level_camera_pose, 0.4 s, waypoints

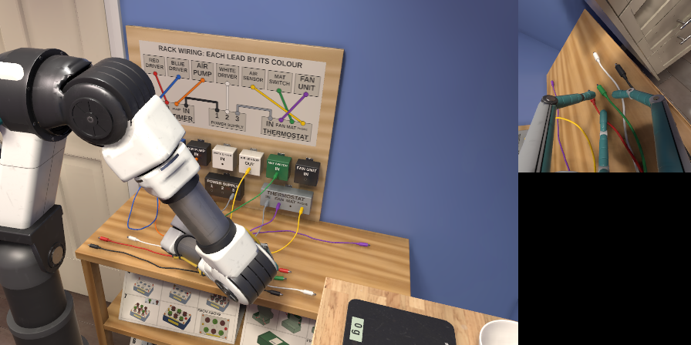R 65 863 915, 74 67 5, -66 75 -4, 38, tips 0 -27 200, 23 10 197, -22 10 198. Base. Camera 1629, 2 50 87, 100 -4 0
R516716479574567505434575496038t500500500i500500500m500500500 B500500500

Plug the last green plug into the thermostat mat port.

R516714478574567505433574496057i510514504m492510503
